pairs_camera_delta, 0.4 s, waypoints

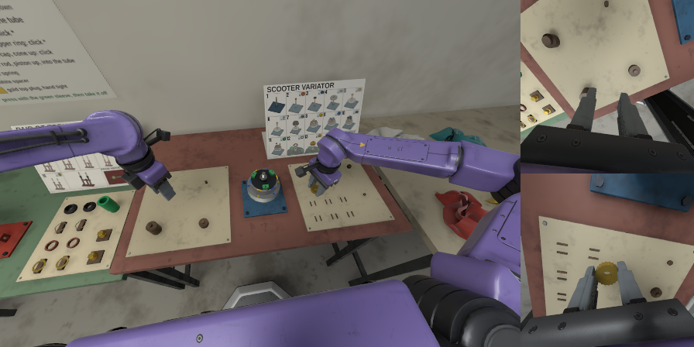R 198 53 638, 0 61 80, -49 -70 53, 32. L -269 50 500, 0 61 80, 87 40 -30, 34. Base. Head -9 53. Camera 604, 0 -61 -79

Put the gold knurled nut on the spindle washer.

R: position x=-99 y=-53 z=-62 rotation rx=-0.1 ry=-17.5 rz=-23.3 grip=-10 | L: position x=-1 y=+0 z=+0
